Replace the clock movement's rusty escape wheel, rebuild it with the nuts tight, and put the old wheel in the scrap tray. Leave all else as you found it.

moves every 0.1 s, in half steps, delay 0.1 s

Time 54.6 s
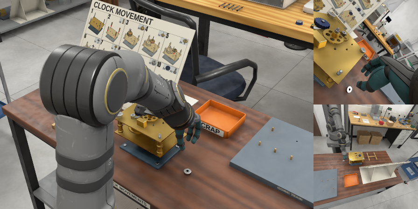C535 R521653430500600500566501575024t512521604i521558606m505558605e481560349

R500456521501598497500e478510543
R499448523501608497500e473516559
R497446524501612497500
R496450527500614500500
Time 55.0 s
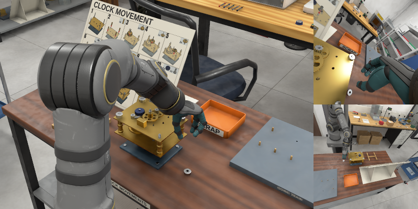C535 R521647433500600500594500534024t512521604i521558606m505558605e478562355

R494460533500614500500
R492474540498614501500
R492486547500612500500
R491494551500612500500
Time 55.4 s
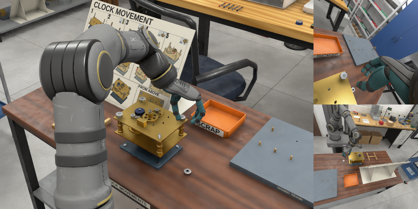C535 R520639439500600500592500460024t512521604i521558606m505558605e474573377

R492504549500598500500
R494520535501572502500
R498534520501544502500
R501540508
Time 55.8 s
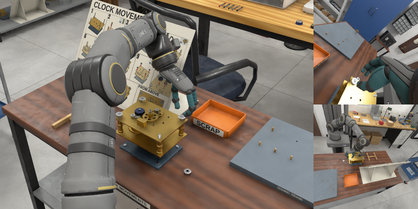C535 R519639446501600500561499421025t512521604i521558606m505558605e478586391

R501536502t500506500i499494500m501495500
R502524499
Ri500494500m500495500
Rt500505500i500494500m500495500
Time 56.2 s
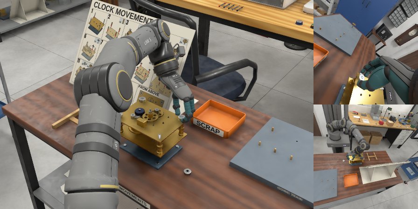C535 R519646448500600500553500415017t512524605i520554606m506554605e479591394

Rt500499500i500494500m500495500
Rt500502499i500498499m500499499
Rt501507497i499497498m500498498
Rt501514496i499495498m499496498
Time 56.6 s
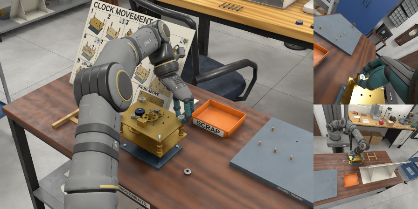C535 R519646447500600500554500416013t512525605i520550606m506551606e479591393

R502498499500496500500t501514496i499493498m499494498
R502498499500460500500
R504498499500418500500i498493497
R501498497500384500500
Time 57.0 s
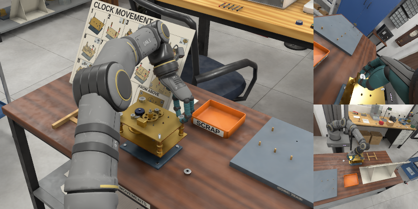C535 R519646448500600500558500419010t513527604i521550606m505551605e478590393

R501498497500370500500
R501498497498368501500
R501498497498366501500
R501500497500366500500
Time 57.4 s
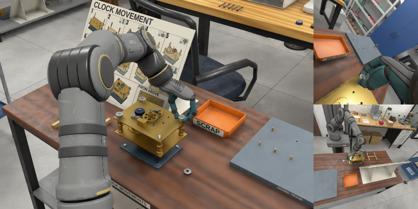C535 R519646448500600500597500476010t513527604i520550605m504550605e473574379

R501500497500366500500
R501500497500374500500
R501500497501384502500
R502500499501394502500
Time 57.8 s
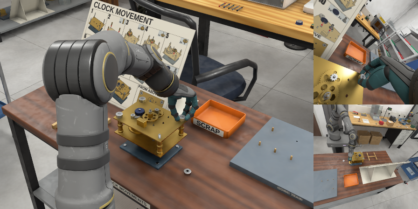C535 R519646447500600499586501551010t513527604i520550605m504550605e478565364

R504500499501402502500
R504500499502410499500
R504500499502412499500
R504502501501408502500
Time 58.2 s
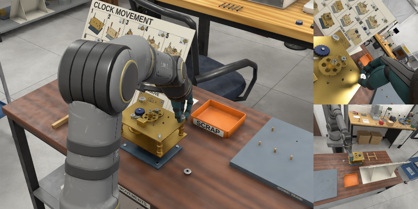C535 R519646447500600499542501591010t513528604i520551605m504551605e485563358

R504500501501402502500
R503500501501390504500
R503500501501380504500
R503500503500370506500
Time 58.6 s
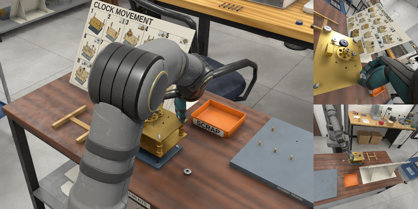C535 R519646447502600499487501599010t513528604i520551605m504551605e495565358

R503500503499368504500
R503500501499366504500
R503500501499366504500t499512496m501495497
R503500501499366504500
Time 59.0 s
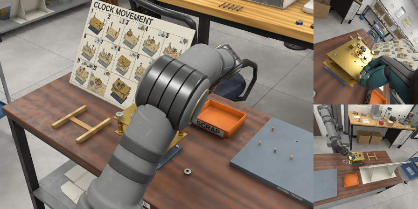C535 R519646447502600500416501554010t513527604i520550605m504550605e512579369

R503500501499368503500
R502500499499398503500
R502500499498440501500t499511496i499494498m500495498
Rt499505498i500497499m500498499
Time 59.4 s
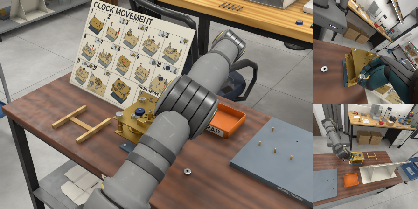C535 R519646448501600501400501492011t513527604i520550605m506551604e515592381

R502500499498496501500t500499500i499500500m499500500
R502500499499532503500t500499500i500501500m500501500
R502500499501574502500t500498500i499502500m500502500
R501498497501610502500t500498500i500502500m500503500
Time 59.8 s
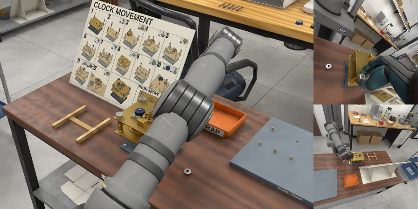C535 R519646448501600500401501485013t513526604i520552605m505551605e514595383

R501498497500628500500t500497500i500502500m500503500
R501498497500634500500
R501498497501636502500
R503498497503636501500i500501500m500501500
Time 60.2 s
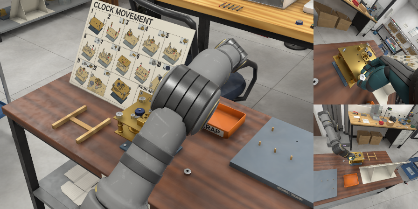C535 R519646448501600500414501550019t513523604i520554605m505555605e513579368

R503498497503636501500i500501500
R503498497502628499500i500501500m500501500
R501498497500618500500i500501500
R502498499500608500500
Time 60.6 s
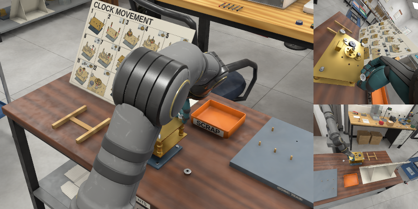C535 R519646447500600499475501597020t513522604i520555605m505555605e499567358

R502498499502598499500i500501500
R501498502502592499500i500502500
R499498503502588499500
R501498502502594499500i499502500
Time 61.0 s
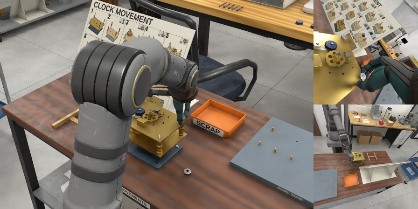C535 R519646447499600499534501594021t513522604i520556605m505556605e487563357

R503496501501600497500
R505496503501610496500i500499500
R506496504500622494500m500501501
R505496503498630494500
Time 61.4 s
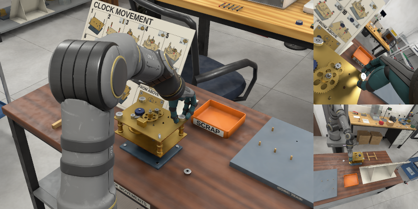C535 R519646447498600500584502554022t513522604i520557605m505556605e478565364

R503496501499634496500
R502498499499636496500
R500498500499636498500
R498500501497634499500
